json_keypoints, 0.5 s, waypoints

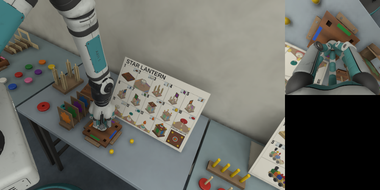R 435 104 57, 0 0 -100, -12 99 0, 12, tips 0 -14 147, 13 -4 146, 8 11 147, -8 11 147, -13 -4 147. Base. Camera 214 -346 755, 50 51 -70, 79 -59 13
{"arm": {"points": [435.9, 103.8, 177.0, 437.4, 88.6, 57.0, 433.5, 119.9, 57.1], "thumb": [0.0, -13.7, 146.8], "index": [12.8, -4.1, 146.4], "middle": [8.4, 11.1, 146.5], "ring": [-7.7, 11.3, 146.6], "little": [-12.5, -3.8, 146.5]}, "base": [0.0, 0.0, 0.000]}

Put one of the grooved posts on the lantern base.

{"arm": {"points": [437.6, 114.3, 190.2, 439.3, 95.7, 70.1, 434.6, 133.8, 70.3], "thumb": [0.0, -18.3, 146.9], "index": [17.4, -5.6, 146.4], "middle": [10.4, 14.7, 146.5], "ring": [-10.8, 14.9, 146.7], "little": [-17.6, -5.4, 146.5]}}
